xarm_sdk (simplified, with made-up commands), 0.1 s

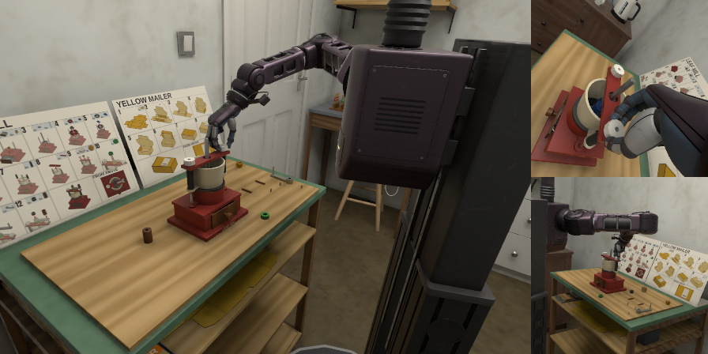R 424 -189 219, -1 0 -100, 69 73 0, 20, tips 12 23 104, 20 54 105, 5 56 105, -8 35 48, -18 34 43. Base. Camera 150 594 523, 17 -89 -43, -98 -21 5
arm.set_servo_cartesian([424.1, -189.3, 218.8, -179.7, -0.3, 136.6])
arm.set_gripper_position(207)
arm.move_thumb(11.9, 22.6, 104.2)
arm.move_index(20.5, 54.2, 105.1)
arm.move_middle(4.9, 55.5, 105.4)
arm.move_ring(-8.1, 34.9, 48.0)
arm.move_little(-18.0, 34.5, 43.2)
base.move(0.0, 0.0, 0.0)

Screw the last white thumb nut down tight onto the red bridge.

arm.set_servo_cartesian([425.0, -190.4, 218.5, -179.8, -0.1, 112.5])
arm.set_gripper_position(51)
arm.move_thumb(13.4, 31.4, 102.1)
arm.move_index(19.1, 47.5, 103.1)
arm.move_middle(4.7, 48.9, 103.1)
arm.move_ring(-8.2, 34.6, 48.4)
arm.move_little(-17.7, 34.6, 43.2)
base.move(0.0, 0.1, 0.0)
